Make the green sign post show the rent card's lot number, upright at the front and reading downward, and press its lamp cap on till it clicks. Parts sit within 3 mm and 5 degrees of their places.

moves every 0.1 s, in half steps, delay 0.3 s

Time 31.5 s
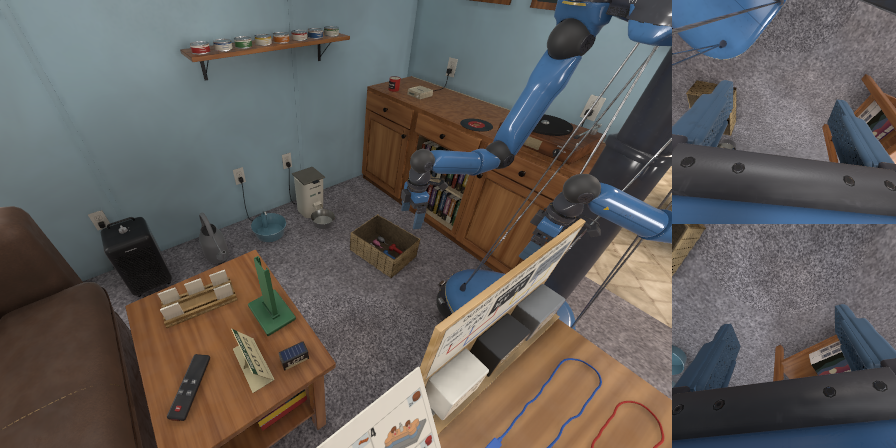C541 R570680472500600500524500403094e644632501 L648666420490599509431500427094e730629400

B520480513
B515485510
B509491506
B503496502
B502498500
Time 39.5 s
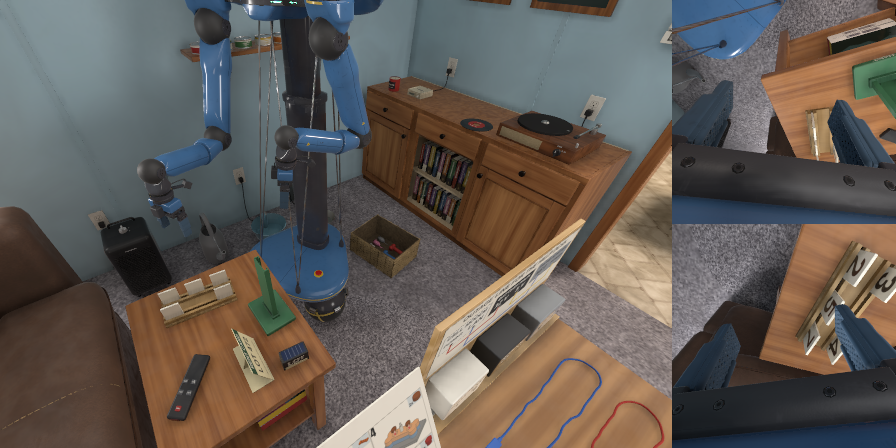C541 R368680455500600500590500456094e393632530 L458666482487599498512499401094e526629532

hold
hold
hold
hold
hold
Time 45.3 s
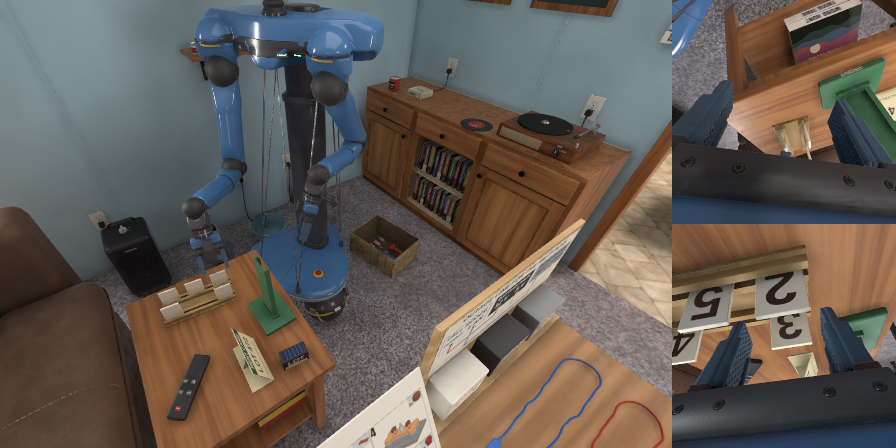C541 R398714439520591463588500547068e399668539 L473699472472590468515471405094e526649562

R500518500
hold
hold
R500502500500498500474
hold
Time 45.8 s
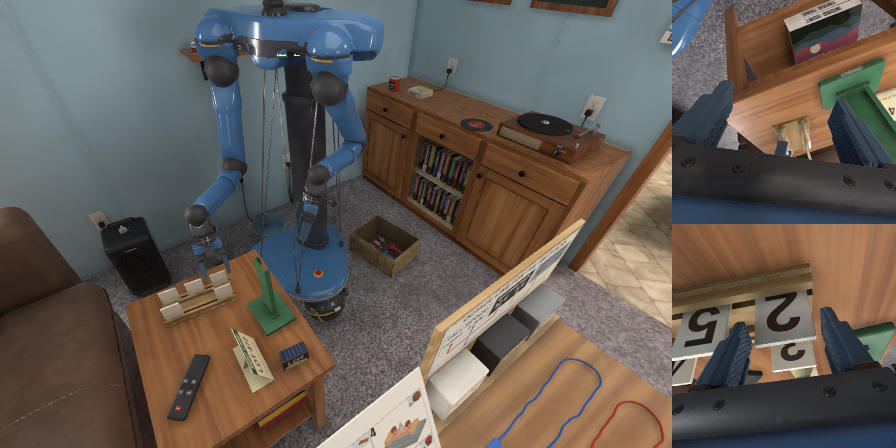C541 R398722439520591463588500547068e400668540 L473699472472590468514471405094e526649562

R500504500500500500500
hold
hold
hold
hold
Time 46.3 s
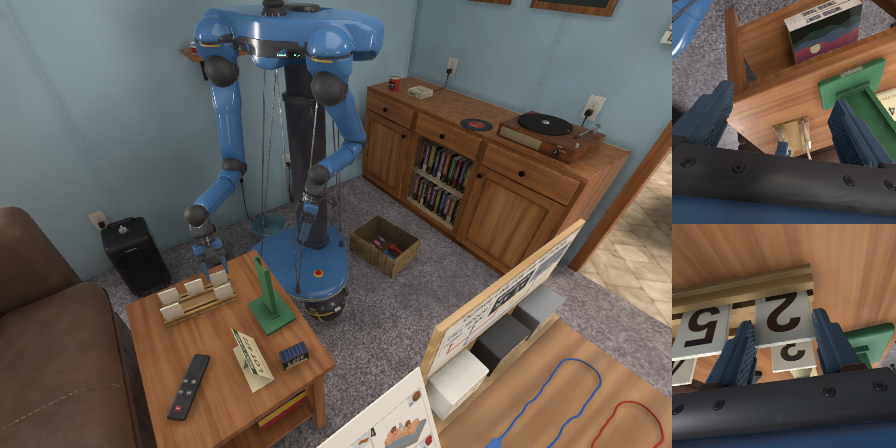C541 R398722439520591463588500548055e399668540 L473699472472590468514471405094e526649562

hold
R500480500
R500454500
R500430500
R500416500500502500500
R501416497500514500500
R503424494502528499500
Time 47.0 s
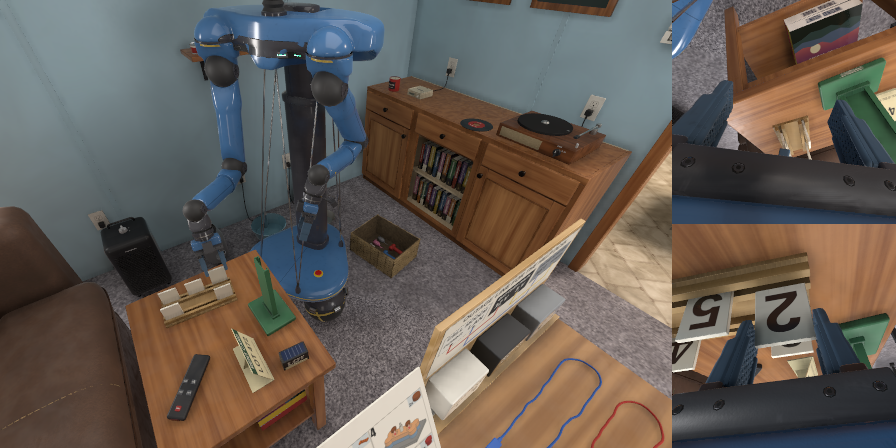C541 R398714439520591463588500548055e399668540 L473700472472590468514471405094e526649562

R512432489500534500500
R522436483500536500500
R532442479500536500500
R539446475500536500500
R542450473500536500500
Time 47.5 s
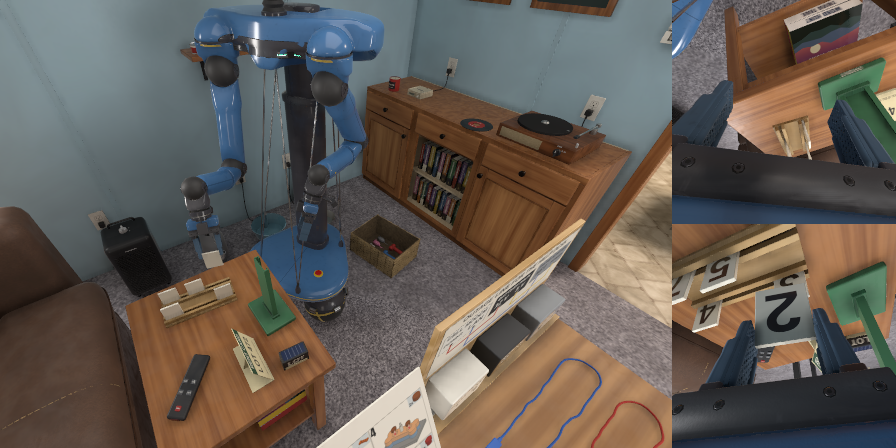C541 R400692438512591459596500528055e400668537 L473700472472590468514471405094e526649562

R542452473500534500500
R543452475500534500500
R543452475500536500500
R543452475499536498500
R543452475499536498500
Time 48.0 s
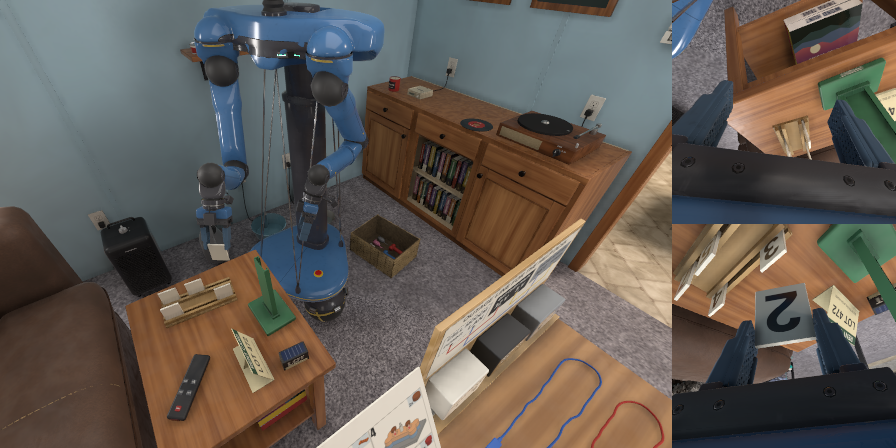C541 R411677431497591458600500494055e405665526 L473700472472590468515471405094e526649562

R543454475500534500500
R546454476500534500500
R550460474500536500500
R553468472500536500500
R556478470500534500500
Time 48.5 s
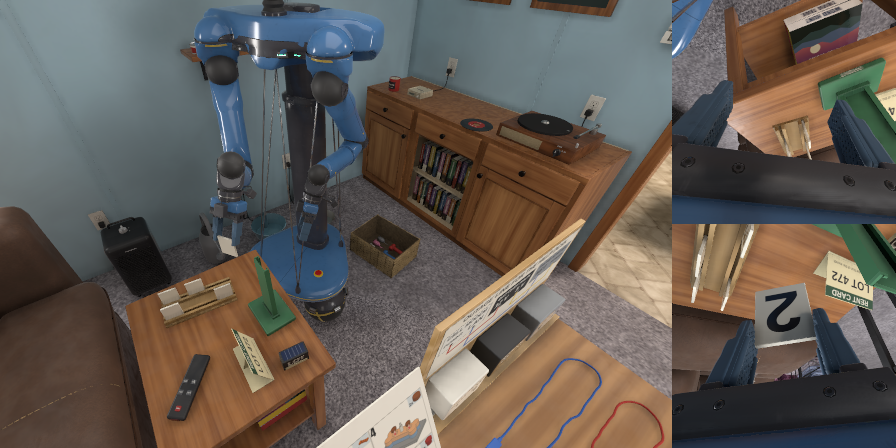C541 R423663424483591461592500460055e414657512 L473700472472590468515471405094e526649562

R560486468500534500500
R562496467500534500500
R559504470499534498500
R552508474499524498500
R541506479500514500500
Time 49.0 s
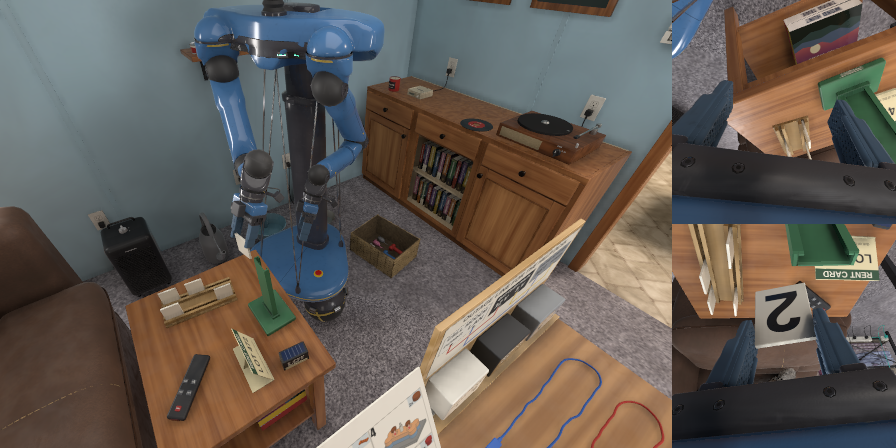C541 R438656415470591470572501431055e427644499 L473700472472590468515471405094e526649562

R521504488
hold
R498502501499500498500
hold
R500504500
